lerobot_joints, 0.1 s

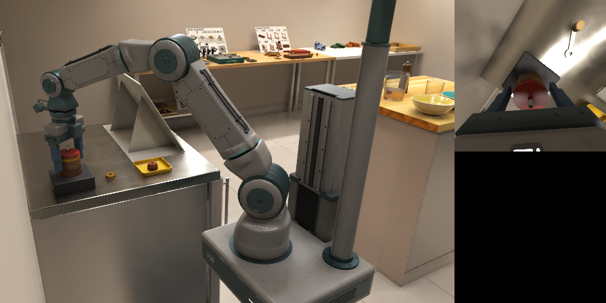R joints 48 32 -3 80 2 68 -1, 425 -442 84, 1 -1 -100, -78 -63 0, 80. Torso joints 446. Base. Camera 613 666 552, -51 -77 -38, -84 54 3
{"j1.pos": 48.4, "j2.pos": 31.6, "j3.pos": -3.1, "j4.pos": 79.9, "j5.pos": 1.7, "j6.pos": 67.9, "j7.pos": -0.6, "grip.pos": 73, "t1.pos": 446.0, "forward.pos": 0.0, "left.pos": 0.0, "turn_left.pos": 0.0}

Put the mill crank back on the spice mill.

{"j1.pos": 48.3, "j2.pos": 30.4, "j3.pos": -3.3, "j4.pos": 76.4, "j5.pos": 1.7, "j6.pos": 72.6, "j7.pos": -0.4, "grip.pos": 73, "t1.pos": 446.0, "forward.pos": 0.0, "left.pos": 0.0, "turn_left.pos": 0.0}
